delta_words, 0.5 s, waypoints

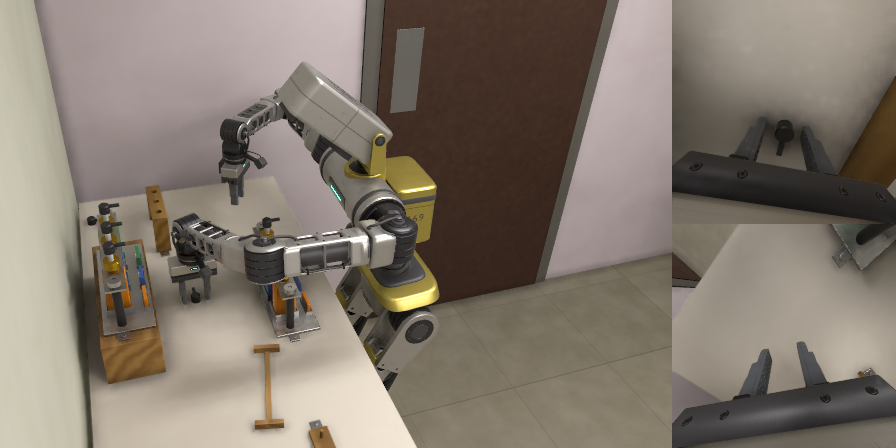R -249 1026 1651, 0 100 0, -21 0 -98, 36. L -317 1119 1315, 0 100 0, -94 0 -35, 47. Base. Camera 1983, 2 56 83, 100 -3 0

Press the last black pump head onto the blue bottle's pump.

R right 0 L down 1 tipaway 0 close 35 B500500500
